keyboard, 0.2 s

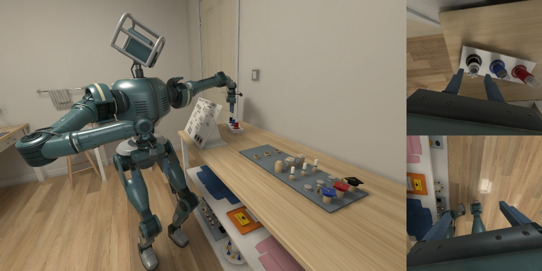R -209 376 590, 0 100 0, -73 0 -68, 110. L 229 356 1548, -1 100 -1, 7 -1 -100, 47. Base. Camera 484, -2 34 94, 100 5 0

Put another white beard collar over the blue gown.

L> r1
